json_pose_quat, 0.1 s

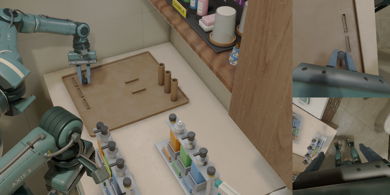R 416 -9 353, 0 0 -100, 0 -100 0, 110. L 16 642 43, 16 -33 -93, -89 -46 1, 23. Base. Camera 750 -380 1063, -30 67 -67, 92 39 -2
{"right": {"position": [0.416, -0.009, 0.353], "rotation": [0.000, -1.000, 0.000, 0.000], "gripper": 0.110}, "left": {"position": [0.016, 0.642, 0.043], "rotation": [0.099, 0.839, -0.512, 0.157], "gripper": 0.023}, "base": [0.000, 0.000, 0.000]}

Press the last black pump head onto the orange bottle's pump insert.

{"left": {"position": [0.056, 0.627, 0.067], "rotation": [0.089, 0.874, -0.448, 0.167], "gripper": 0.014}}
